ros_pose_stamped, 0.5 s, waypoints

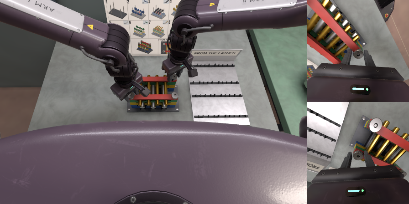R 451 -92 132, -1 0 -100, -53 85 0, 37. L 360 91 131, -1 0 -100, -72 69 0, 37. Base. Head 0 68. Camera 114 -1 674, 37 0 -93, 0 -100 0
right_pose: {position: {x: 0.4512, y: -0.0917, z: 0.1321}, orientation: {x: 0.274, y: -0.962, z: 0.000, w: 0.003}}
right_gripper: {position: 0.0374}
left_pose: {position: {x: 0.3604, y: 0.0909, z: 0.1305}, orientation: {x: 0.392, y: -0.920, z: 0.001, w: 0.004}}
left_gripper: {position: 0.0373}
base: {forward: 0.0000, left: 0.0000, turn_left: 0.000}
head: {pan: -0.001, tilt: 1.185}

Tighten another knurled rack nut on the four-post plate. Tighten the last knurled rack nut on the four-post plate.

right_pose: {position: {x: 0.4517, y: -0.0912, z: 0.1331}, orientation: {x: 0.741, y: -0.672, z: 0.001, w: 0.003}}
left_pose: {position: {x: 0.3601, y: 0.0915, z: 0.1317}, orientation: {x: 0.819, y: -0.573, z: 0.000, w: 0.003}}
left_gripper: {position: 0.0378}
base: {forward: 0.0001, left: 0.0001, turn_left: 0.000}
